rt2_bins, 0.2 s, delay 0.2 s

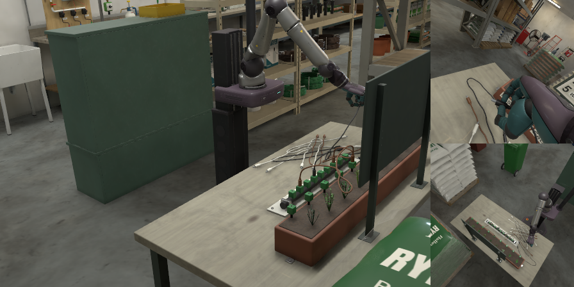R 581 109 196, 13 16 -98, 90 40 18, 0, tips 18 36 106, 18 57 108, 6 45 62, -10 42 56, -22 41 51. Base. Camera 1400 -1743 845, -63 68 -38, 75 66 -6

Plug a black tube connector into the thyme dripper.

0 131 93 134 108 112 139 255 128 128 128 128 128 128 128 128 128 128 128 128 128 128 128 128 128 128
